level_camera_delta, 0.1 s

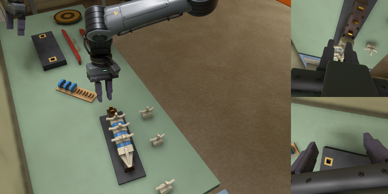R -605 599 1012, -22 91 -35, -76 7 65, 94. L -141 608 588, -1 95 -30, 90 13 41, 24. Base. Camera 809, 0 72 69, 100 0 0

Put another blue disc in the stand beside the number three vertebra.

R500500500 L471508534503490515540 B500500500
